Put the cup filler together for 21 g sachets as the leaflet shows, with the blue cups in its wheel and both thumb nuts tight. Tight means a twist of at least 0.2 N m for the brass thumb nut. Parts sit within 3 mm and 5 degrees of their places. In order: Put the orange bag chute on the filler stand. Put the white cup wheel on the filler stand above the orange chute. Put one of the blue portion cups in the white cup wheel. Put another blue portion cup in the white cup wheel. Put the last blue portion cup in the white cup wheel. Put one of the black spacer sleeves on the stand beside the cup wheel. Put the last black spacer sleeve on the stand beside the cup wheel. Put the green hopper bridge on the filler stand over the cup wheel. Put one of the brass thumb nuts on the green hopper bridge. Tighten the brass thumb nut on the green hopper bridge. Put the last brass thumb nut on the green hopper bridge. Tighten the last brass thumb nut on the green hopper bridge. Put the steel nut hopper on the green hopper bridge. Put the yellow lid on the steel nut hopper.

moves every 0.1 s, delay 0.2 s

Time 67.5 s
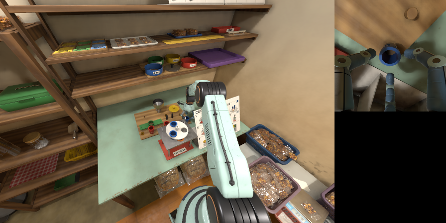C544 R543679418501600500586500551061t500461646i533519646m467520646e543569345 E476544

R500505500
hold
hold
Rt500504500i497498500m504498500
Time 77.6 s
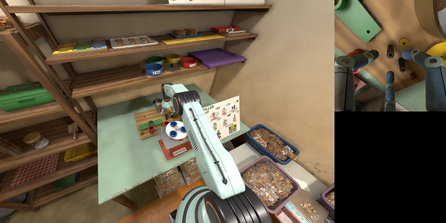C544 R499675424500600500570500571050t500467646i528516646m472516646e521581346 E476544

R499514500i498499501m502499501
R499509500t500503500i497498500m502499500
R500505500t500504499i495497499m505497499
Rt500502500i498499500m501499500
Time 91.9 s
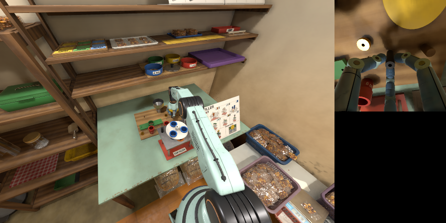C544 R511682429500600500595500468017t500484647i514508647m485508647e527589349 E476544

Rt500505498i493496496m506497497
Rt500510494i487492491m512494492
Rt500512493i484491490m514492490
Rt500509495i487493492m511494493
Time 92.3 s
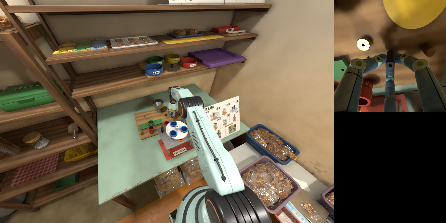C544 R511682429500600500595500468013t500486647i512507647m487507647e527589349 E476544

Ri488493493
Rm511495495
R500499500
R500495500
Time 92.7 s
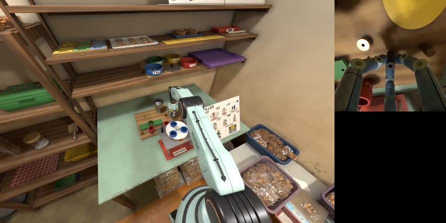C544 R511682429500600500595500468012t500486646i512507647m487507646e527589349 E476544

R500490500
R500484500
R500480499
R503476493499499499500
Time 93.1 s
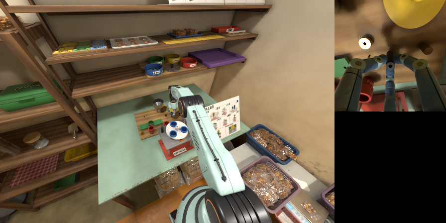C544 R511678429500600500595500468012t500486646i512507647m487507646e527586348 E476544

R506474486498498499500
R508468479497496500500t500509496i487492493m512494494
R510465475497495500500t500510495i485491491m514493492
R511462473497495500500t500512494i484490490m515492491
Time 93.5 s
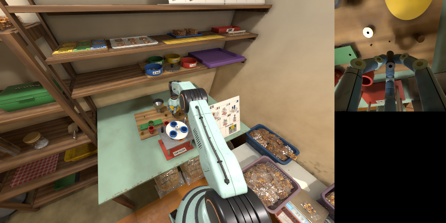C544 R513666423500600498596499471012t500486646i512507647m487507646e528572345 E476544

R511462471498496500500i483490490m516492491
R511465471499496500500
R511465470499495500500m515492491
R511466469499495500500
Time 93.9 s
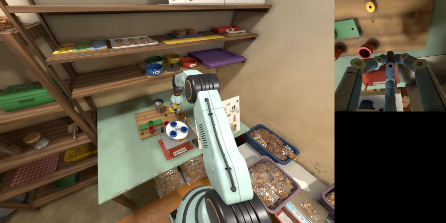C544 R518650411500600497597499478012t500486646i512506647m488507646e531551335 E476544

R511466469499496500500
R511466467500496500500
R512468467501495500500
R513470465502495500500
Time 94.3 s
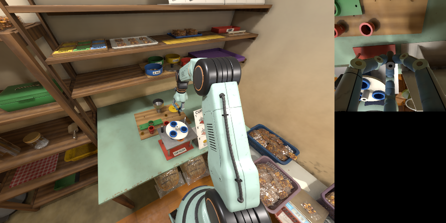C544 R523635397500600497599499485012t500486646i512506647m488506646e534534321 E476544

R512473465501496500500
R510479469501497500500
R508488477501497500500
R505498487
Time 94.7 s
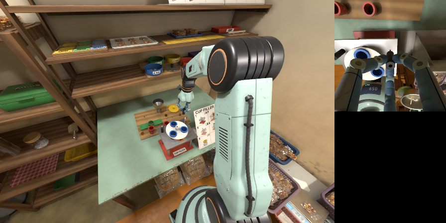C544 R528624383500600500600500491012t500486646i512506647m488506646e537522306 E476544

R502506497t500510495i485491491m513495493
R500508501t500508496i487493493m510496495
R500505501
R500502500
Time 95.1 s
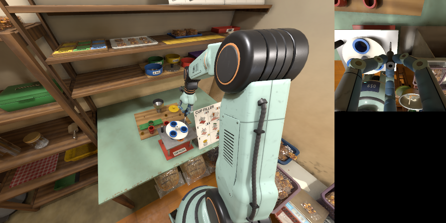C544 R530625379500600501600500492012t500486646i512506647m488507646e538520303 E476544

R500501500
hold
hold
R499502500500500499500
R499504501
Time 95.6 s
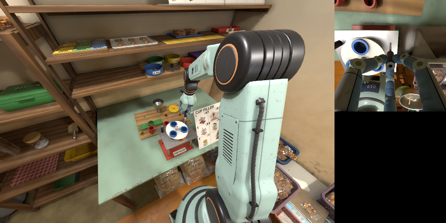C544 R530625379500600501600500492012t500486646i512507647m487507646e538521303 E476544

R499504501501500499500
R500503500
R500504499
R500506500
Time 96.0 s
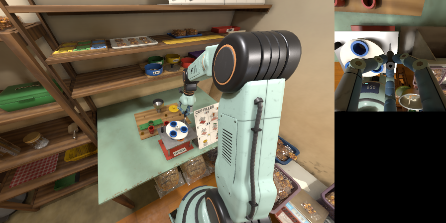C544 R529627379502600501600498492012t500486646i512507647m487507646e537521304 E476544

hold
R500502500
hold
hold
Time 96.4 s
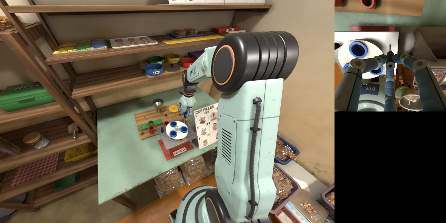C544 R529628379502600502600498492012t500486646i512507647m487507646e537521304 E476544

R501509500501500501500
R501519500501500502500
R501523501
R500522501
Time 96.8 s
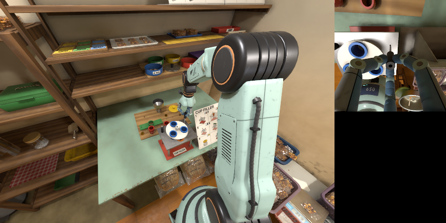C544 R530631379501600502600499492012t500486646i512507647m487507646e538522306 E476544

R500522500
R500520500
R500514501
R500507501
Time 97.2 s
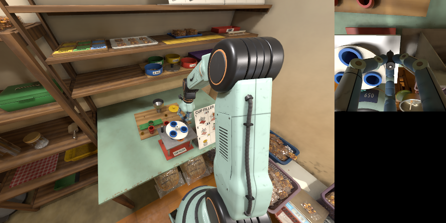C544 R530641379500600502600500492012t500486646i512507647m487507646e537525311 E476544

Rt500509496i487491492m513495494
Rt500510495i486490491m514494493
Rt500511495i484489490m516493492
Rt500512494i483489489m517493491
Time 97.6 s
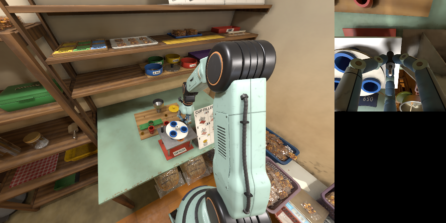C544 R530644380500600502600500492012t500486646i512507647m487507646e537526312 E476544

Rt500509496i487492493m513494494
Rt500503499i496497498m504498498
Rt500499500i501501500m499501500
Rt500497500i503502500m497502500
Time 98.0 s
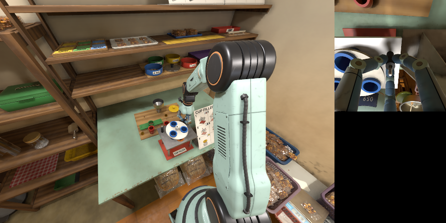C544 R530644380500600502600500492012t500486646i512506647m487507646e537526312 E476544

Rt500495500i504502500m496503500
Rt500493500i507504500m495504500
Rt500495500i505503500m496502500
Rm498501500
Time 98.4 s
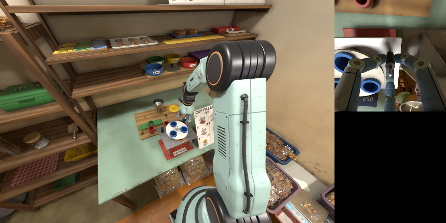C544 R530644380500600502600500492020t500482646i515508647m483509646e537526312 E476544

hold
hold
R500479499
R500461499
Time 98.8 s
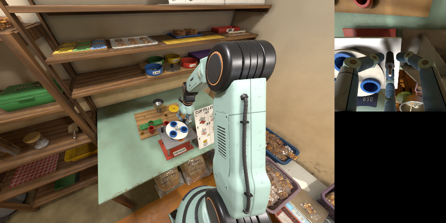C544 R530644380500600502600500492028t500478646i519511647m481511646e537526312 E476544

R500470499
R500491500
hold
hold
